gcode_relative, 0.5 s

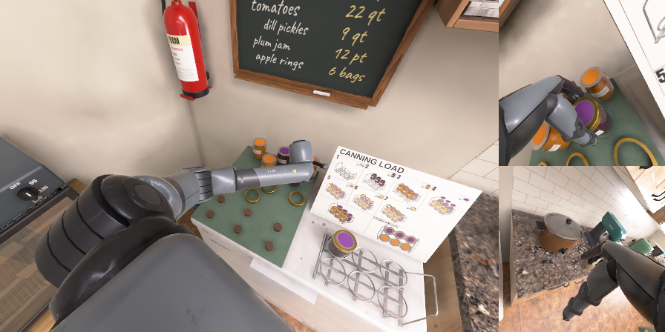R 429 -499 443, 2 -1 -100, 82 -57 2, 96, tips 17 -13 122, 29 106 123, 6 107 125, -18 107 121. L 661 236 110, -1 1 -100, -93 -37 0, 80, tips 16 2 124, 28 -94 125, 6 -95 125, -13 -40 67. Base. Camera 110 51 740, 51 43 -75, 65 -76 0

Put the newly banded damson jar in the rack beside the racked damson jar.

T2 G91 G1 X0.1 Y0.1 Z-4.1 A0.0 B0.0 C0.0 S64.9
T2 M100 (thumb) 1.0 -12.3 0.1
T2 M100 (index) 0.0 7.5 0.1
T2 M100 (middle) 0.0 9.0 -0.4
T2 M100 (ring) 0.0 0.1 -1.0
